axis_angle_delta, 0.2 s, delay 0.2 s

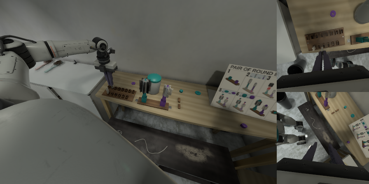R 442 -263 328, 9 28 -96, 95 -32 0, 51. L 416 516 142, 1 0 -100, 35 -94 0, 6. Base. Head 38 46. Camera 133 50 579, 55 43 -72, 61 -79 0

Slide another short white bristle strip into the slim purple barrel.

right position: 0.0 0.0 0.0
left position: 2.8 -8.2 7.9; rotation: -0.01 0.01 -1.00 7.5; gripper: 0.0
base: 0.0 0.0 0.0
head: -0.1 0.0
